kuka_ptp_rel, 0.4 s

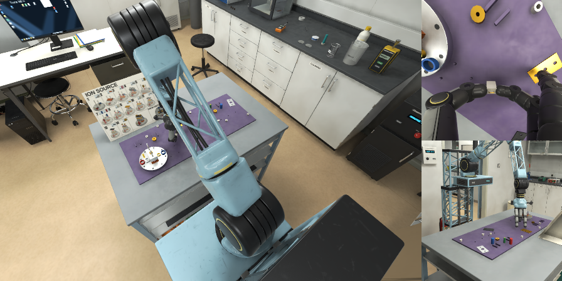R joints -4 48 -15 108 25 27 17, 684 -89 43, 0 0 -100, 69 -73 0, 14, tips 0 -20 157, 30 101 174, 0 17 159, -30 103 173. Torso joints 630. Base. Camera 1 159 913, 49 -36 -80, -59 -81 0

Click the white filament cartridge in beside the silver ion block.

PTP_REL {A1 -4.30, A2 -6.80, A3 -0.71, A4 2.98, A5 -4.09, A6 3.14, A7 -1.82}
GRIP(0.0)
SET_ring({ring_x 0.0, ring_y -4.8, ring_z 2.0})
